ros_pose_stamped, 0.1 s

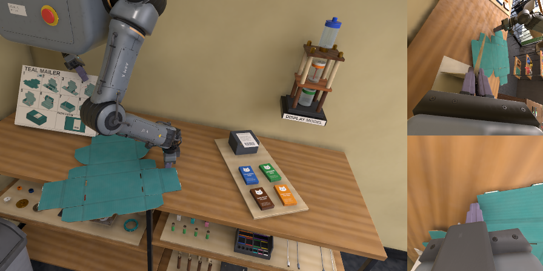R 183 -279 15, 19 10 -98, -86 -46 -21, 0. L 389 247 248, -26 -69 -68, -83 -20 52, 9. Base. Camera -681 -597 836, 81 16 -57, 26 -96 10
right_pose: {position: {x: 0.1829, y: -0.2794, z: 0.0150}, orientation: {x: -0.852, y: 0.513, z: -0.054, w: 0.092}}
right_gripper: {position: 0.0000}
left_pose: {position: {x: 0.3886, y: 0.2466, z: 0.2481}, orientation: {x: 0.769, y: -0.496, z: 0.087, w: 0.394}}
left_gripper: {position: 0.0095}
base: {forward: 0.0000, left: 0.0000, turn_left: 0.000}

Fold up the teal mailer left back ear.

right_pose: {position: {x: 0.1821, y: -0.2799, z: 0.0150}, orientation: {x: -0.851, y: 0.514, z: -0.054, w: 0.091}}
left_pose: {position: {x: 0.3896, y: 0.2491, z: 0.2437}, orientation: {x: 0.783, y: -0.484, z: 0.088, w: 0.381}}
left_gripper: {position: 0.0000}
